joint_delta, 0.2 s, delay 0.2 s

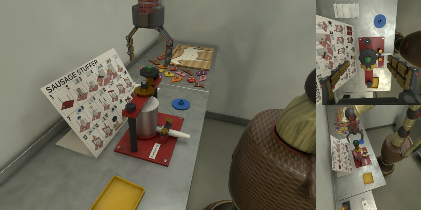R joints -12 6 18 93 0 62 -95, 561 110 302, -1 0 -100, -96 -28 1, 121. Torso joints 260. Camera 185 618 560, 45 -68 -58, -83 -56 2

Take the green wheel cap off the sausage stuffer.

R501502508507500484499442
